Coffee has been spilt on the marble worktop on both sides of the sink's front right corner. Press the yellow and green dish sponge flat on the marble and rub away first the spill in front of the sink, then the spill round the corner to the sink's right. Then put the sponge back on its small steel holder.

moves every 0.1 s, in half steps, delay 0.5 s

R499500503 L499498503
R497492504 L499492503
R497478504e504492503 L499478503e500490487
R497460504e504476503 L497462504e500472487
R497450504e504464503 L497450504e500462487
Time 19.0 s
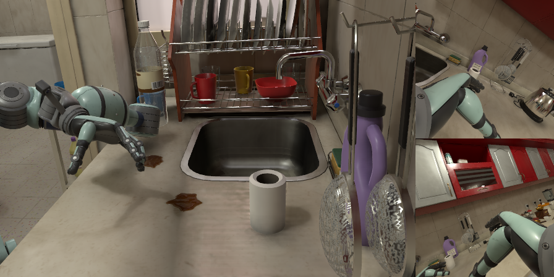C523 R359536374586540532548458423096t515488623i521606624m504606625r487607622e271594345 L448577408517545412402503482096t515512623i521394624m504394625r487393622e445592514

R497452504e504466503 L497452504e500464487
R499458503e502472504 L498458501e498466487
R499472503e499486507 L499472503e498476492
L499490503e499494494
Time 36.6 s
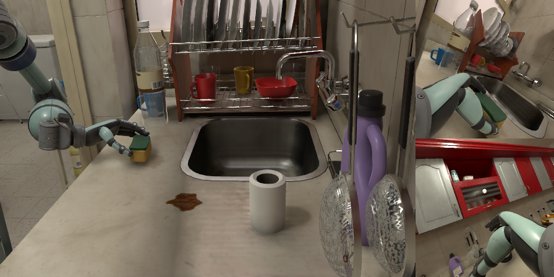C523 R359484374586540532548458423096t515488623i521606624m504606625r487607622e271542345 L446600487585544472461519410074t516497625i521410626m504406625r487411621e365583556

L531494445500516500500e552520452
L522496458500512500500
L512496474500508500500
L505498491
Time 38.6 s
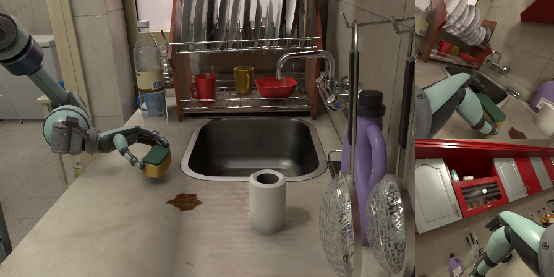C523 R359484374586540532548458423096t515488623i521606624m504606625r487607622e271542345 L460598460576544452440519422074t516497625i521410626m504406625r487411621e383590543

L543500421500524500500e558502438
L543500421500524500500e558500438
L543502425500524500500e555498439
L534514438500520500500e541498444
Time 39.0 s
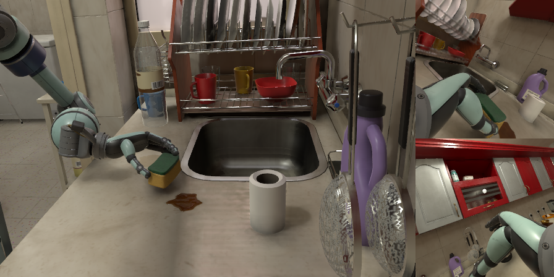C523 R359484374586540532548458423096t515488623i521606624m504606625r487607622e271542345 L468599446568544442429519432074t516497625i521410626m504406625r487411621e392590537

L524526454500516500500
L511534477
L505532497500504500500
L512522521
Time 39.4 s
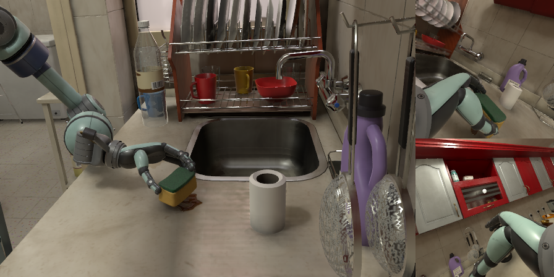C523 R359484374586540532548458423096t515488623i521606624m504606625r487607622e271542345 L477600429558544431419519444074t516497625i521410626m504406625r487411621e403590528

L528510542
L536504556e521480519
L528502553
L500502522
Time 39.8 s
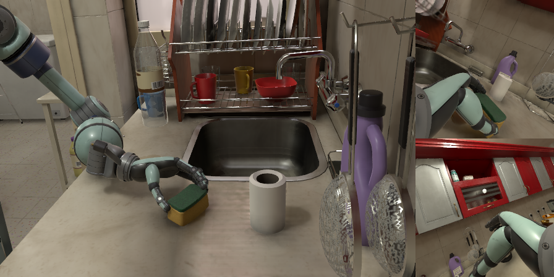C523 R359484374586540532548458423096t515488623i521606624m504606625r487607622e270542345 L481606422552544427415519451074t517497625i521410626m504406625r487411621e405590524

L468502489
L448502468e488526457
L448502468e490524458
L478502500
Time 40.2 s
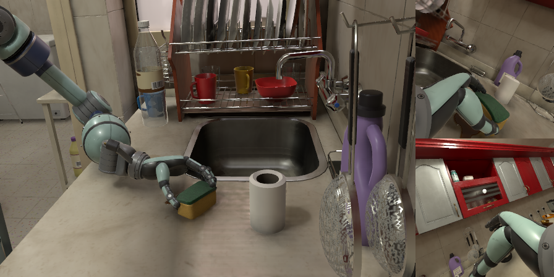C523 R359484374586540532548458423096t515488623i521606624m504606625r487607622e270542345 L487607430552544427415519451075t518497625i521409626m504406625r487412621e406586530

L509502536
L525500559
L522500558
L495502525e506496499
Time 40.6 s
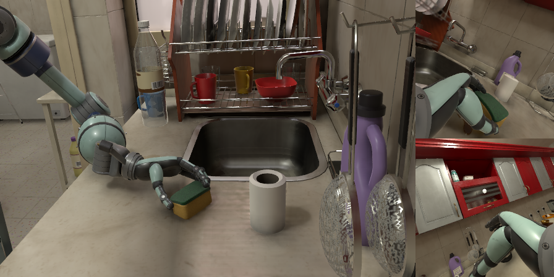C523 R359484374586540532548458423096t515488623i521606624m504606625r487607622e270542345 L479607426552544427415519451074t517497625i521409626m504406625r487411621e403589528

L467502487e497514472
L450502467e489528456
L450502467e488528457
L478502500
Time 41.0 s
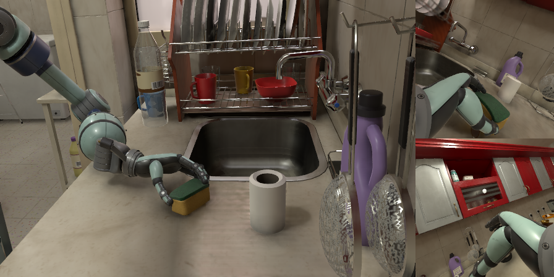C523 R359484374586540532548458423096t515488623i521606624m504606625r487607622e271542345 L482607434552544427415519451074t517497625i521409626m504406625r487412621e403586535

L507500537
L524502557
L524502557
L497502526e507496501
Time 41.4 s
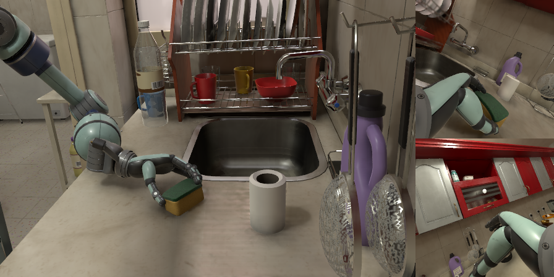C523 R359484374586540532548458423096t515488623i521606624m504606625r487607622e271542345 L475607430552544427415519451074t517497625i521409626m504406625r487411621e401589532

L466502490e499514476
L448502468e490530458
L450502467e488530457
L479502499
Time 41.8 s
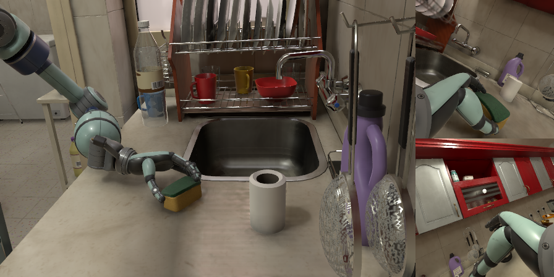C523 R359484374586540532548458423096t515488623i521606624m504606625r487607622e271542345 L478607438552544427415519451074t517497625i521409626m504406625r487412621e401585539

L511500535
L529502555
L533498553e523476520
L524480535
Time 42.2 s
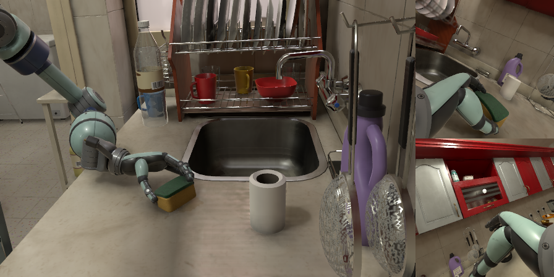C523 R359484374586540532548458423096t515488623i521606624m504606625r487607622e271542345 L470607433552544427415519451074t517497625i521409626m504406625r487411621e398588536

L513462513
L522448496
L540446487
L541460489e548490465
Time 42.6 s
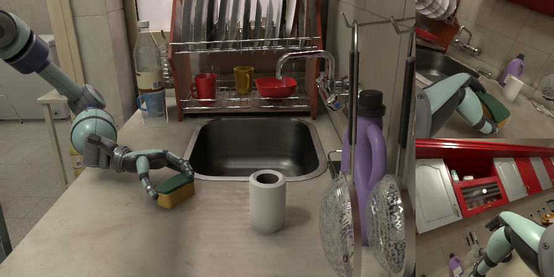C523 R359484374586540532548458423096t515488623i521606624m504606625r487607622e271542345 L474607441552544427415519451074t517497625i521409626m504406625r487412621e399584542

L530474494
L513488500
hold
L497498504
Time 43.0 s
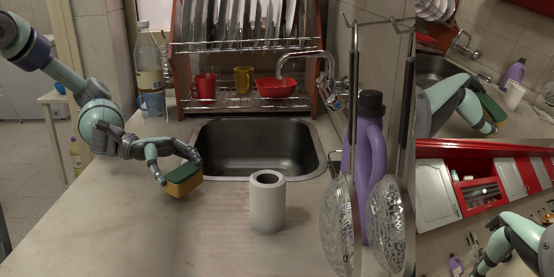C523 R359484374586540532548458423096t515488623i521606624m504606625r487607622e271542345 L480598441552544427415519451074t516497625i521409626m504406625r487411621e405580543

hold
L501498502
L509492505500496500500
L521484507500492500500
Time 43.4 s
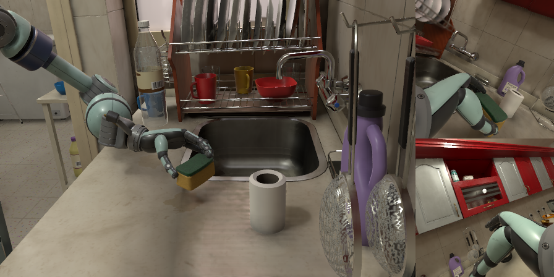C523 R359484374586540532548458423096t515488623i521606624m504606625r487607622e270542345 L484595440552544427415519451074t516497625i521409626m504406625r487411621e408578541

L542472508497486499500
L563462509497480499500e533510441
L580454512497474499500e543506430
L589448514498472496500e549502422
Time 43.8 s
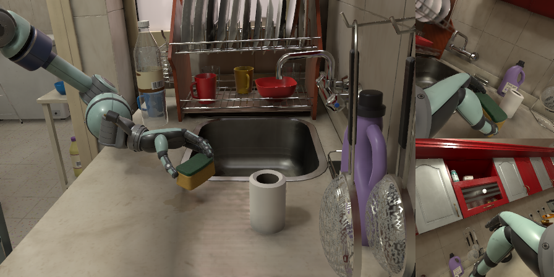C523 R359484374586540532548458423096t515488623i521606624m504606625r487607622e270542345 L485594440553544427416519450074t516497625i521409626m504406625r487411621e409578541

L594448514498472496500e546500417
L594448514496474497500e547494414
L591446513496478497500
L592448515496478497500
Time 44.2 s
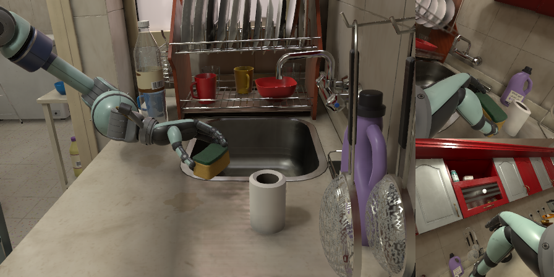C523 R359484374586540532548458423096t515488623i521606624m504606625r487607622e270542345 L498587441562543435423519439074t516497625i521409626m504406625r487411621e414579534

L594450514496480497500
L596450513496484497500
L596450513498486496500e547456414
L596452513498488496500e547448414
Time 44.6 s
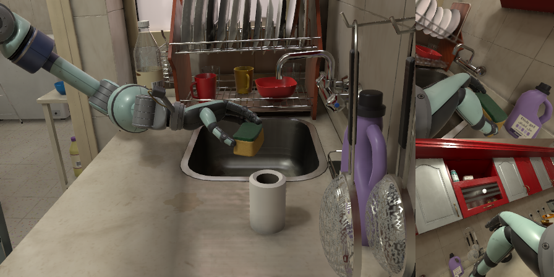C523 R359484374586540532548458423096t515488623i521606624m504606625r487607622e271542345 L519577443574540446436519426074t516497625i521409626m504406625r487411621e423577521

L594452514497490495500e544442409
L589454514497492495500e540438404
L580456514496492496500e535430404
L570464510496492497500e530420407
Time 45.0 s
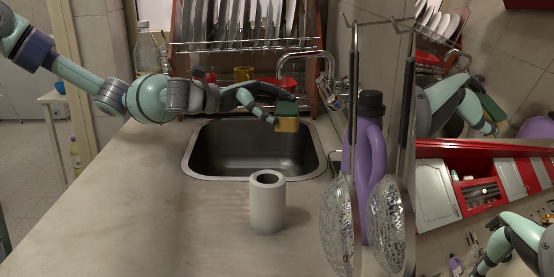C523 R359484374586540532548458423096t515488623i521606624m504606625r487607622e270542345 L540567446581538455446519418074t516497625i521409626m504406625r487411621e431571508

L549472509498494496500e524428417
L527480509
L507492505
L499494507
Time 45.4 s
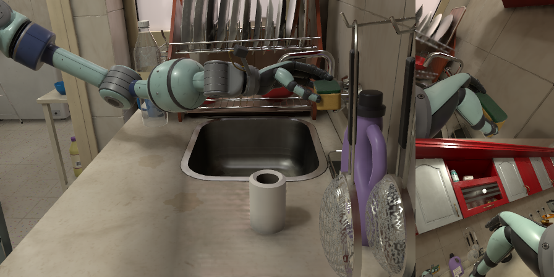C523 R359484374586540532548458423096t515488623i521606624m504606625r487607622e270542345 L560557448585534460452519414074t516497625i521409626m504406625r487411621e439559494

hold
hold
hold
hold
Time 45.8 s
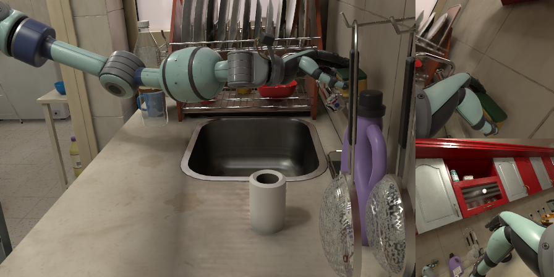C523 R359484374586540532548458423096t515488623i521606624m504606625r487607622e271542345 L569553448586533462454519413074t516497625i521409626m504406625r487411621e442551486

hold
L489496505
hold
L490496507
